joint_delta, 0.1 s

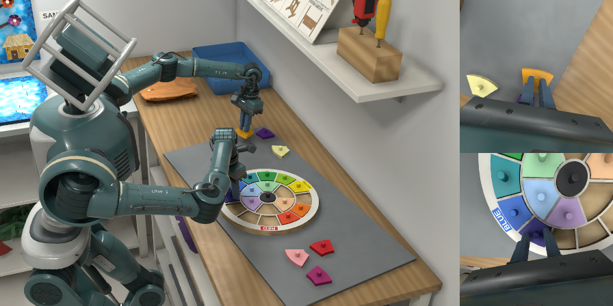R joints 72 -10 -85 73 -114 86 42, 426 154 49, 11 9 -99, 64 -77 0, 28. L joints 82 60 -89 59 -86 89 -147, 493 502 71, -11 -7 -99, -57 82 0, 12. Torso joints 367. Base. Camera 322 -1344 1179, 5 83 -55, 100 -6 1

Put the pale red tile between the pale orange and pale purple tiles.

R511507510511509512500500 L523493492538502500642489 B500500500
